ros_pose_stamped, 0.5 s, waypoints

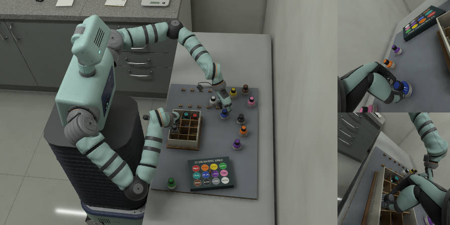R 377 -17 85, 0 1 -100, 50 87 1, 8, tips 13 25 105, 13 55 106, 6 37 53. L 593 105 66, 0 0 -100, -71 71 0, 20, tips 13 -17 104, 13 -62 106, 5 -36 62. Base. Camera 623 -1014 1482, -16 60 -78, 99 15 -9
right_pose: {position: {x: 0.3768, y: -0.0172, z: 0.0850}, orientation: {x: 0.259, y: 0.966, z: 0.004, w: 0.000}}
right_gripper: {position: 0.0083}
right_thumb: {thumb_x: 0.0126, thumb_y: 0.0252, thumb_z: 0.1046}
right_index: {index_x: 0.0134, index_y: 0.0546, index_z: 0.1056}
right_middle: {middle_x: 0.0056, middle_y: 0.0375, middle_z: 0.0532}
left_pose: {position: {x: 0.5932, y: 0.1055, z: 0.0660}, orientation: {x: -0.383, y: 0.924, z: 0.000, w: 0.002}}
left_gripper: {position: 0.0196}
left_thumb: {thumb_x: 0.0126, thumb_y: -0.0169, thumb_z: 0.1043}
left_index: {index_x: 0.0127, index_y: -0.0618, index_z: 0.1056}
left_middle: {middle_x: 0.0053, middle_y: -0.0364, middle_z: 0.0621}
base: {forward: 0.0000, left: 0.0000, turn_left: 0.000}

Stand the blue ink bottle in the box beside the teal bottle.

right_pose: {position: {x: 0.3768, y: -0.0173, z: 0.0673}, orientation: {x: 0.259, y: 0.966, z: 0.004, w: 0.001}}
right_gripper: {position: 0.0000}
right_thumb: {thumb_x: 0.0155, thumb_y: 0.0442, thumb_z: 0.0976}
right_index: {index_x: 0.0161, index_y: 0.0349, index_z: 0.0985}
right_middle: {middle_x: 0.0056, middle_y: 0.0375, middle_z: 0.0522}
left_pose: {position: {x: 0.5936, y: 0.1056, z: 0.0645}, orientation: {x: -0.383, y: 0.924, z: 0.000, w: 0.002}}
left_gripper: {position: 0.0199}
left_thumb: {thumb_x: 0.0122, thumb_y: -0.0166, thumb_z: 0.1043}
left_index: {index_x: 0.0122, index_y: -0.0619, index_z: 0.1055}
left_middle: {middle_x: 0.0052, middle_y: -0.0366, middle_z: 0.0615}
base: {forward: 0.0000, left: 0.0001, turn_left: 0.000}
